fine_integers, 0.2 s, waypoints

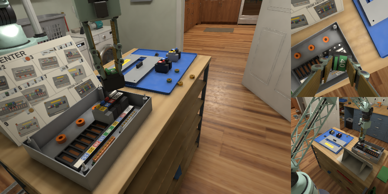R 904 -89 1080, 0 0 -100, 56 83 0, 43. Base. Camera 1305 -487 1312, -46 69 -55, 86 51 -9
90440,-8882,107978,-9118,-30056,-30,4296,0,0,0

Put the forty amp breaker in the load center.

90386,-12847,108078,-13213,-28497,-31,3335,0,-4,-1
